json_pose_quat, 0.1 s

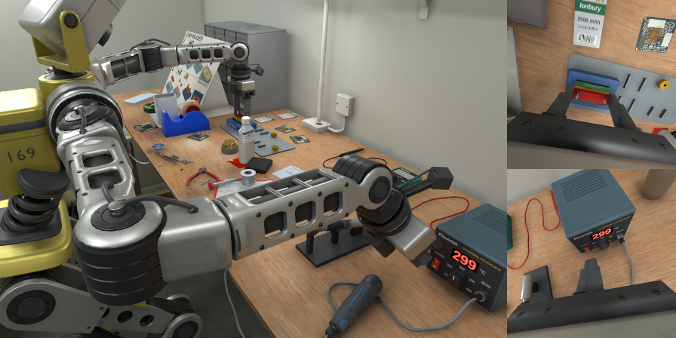R 455 -562 69, 63 -11 -77, -17 -99 0, 0. L 558 249 52, -1 -1 -100, 0 -100 1, 63. Base. Camera 9 -834 460, 43 78 -46, 87 -49 -2
{"right": {"position": [0.455, -0.562, 0.069], "rotation": [0.028, 0.937, -0.080, 0.339], "gripper": 0.000}, "left": {"position": [0.558, 0.249, 0.052], "rotation": [0.003, 1.000, 0.000, -0.005], "gripper": 0.063}, "base": [0.000, 0.000, 0.000]}

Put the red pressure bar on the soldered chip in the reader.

{"left": {"position": [0.558, 0.249, 0.050], "gripper": 0.074}}
